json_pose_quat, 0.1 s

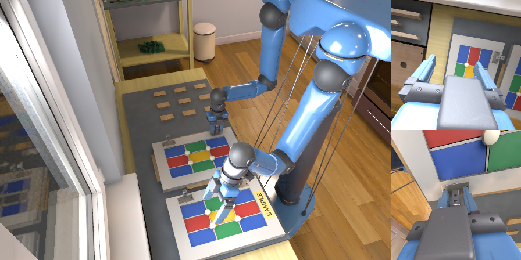R 337 -125 50, 0 -1 -100, 100 1 0, 34. L 527 399 262, 43 17 -89, 4 -99 -17, 94. Base. Camera 701 870 1152, -17 -67 -72, -96 26 -1
{"right": {"position": [0.337, -0.125, 0.050], "rotation": [0.003, 0.704, 0.710, -0.001], "gripper": 0.034}, "left": {"position": [0.527, 0.399, 0.262], "rotation": [0.087, -0.972, 0.000, -0.219], "gripper": 0.094}, "base": [0.000, 0.000, 0.000]}

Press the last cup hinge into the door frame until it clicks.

{"right": {"position": [0.338, -0.124, 0.071], "rotation": [0.010, 0.704, 0.710, 0.019], "gripper": 0.074}, "left": {"rotation": [0.086, -0.972, 0.000, -0.218]}}
